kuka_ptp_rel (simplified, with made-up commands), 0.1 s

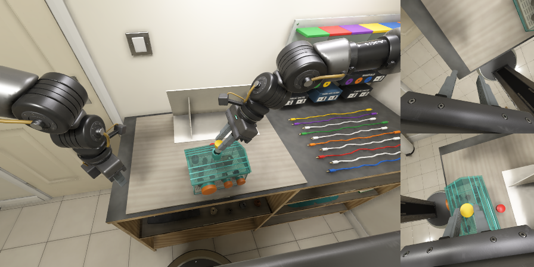R joints 111 40 -114 124 -43 10 -93, 447 -128 1043, 1 50 -87, 100 -1 0, 27. L joints 114 28 -119 133 -64 4 -35, 400 201 994, 1 0 -100, -71 -70 -1, 42. Torso joints 771. Base. Head -9 49. Camera 127 -12 1465, 65 -10 -75, -15 -99 0

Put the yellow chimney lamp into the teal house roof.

R: PTP_REL {A1 -0.16, A2 -0.21, A3 0.01, A4 -0.06, A5 0.06, A6 -0.20, A7 0.06}
R: GRIP(0.0)
L: PTP_REL {A1 0.02, A2 0.04, A3 0.00, A4 0.07, A5 0.00, A6 -0.03, A7 0.03}
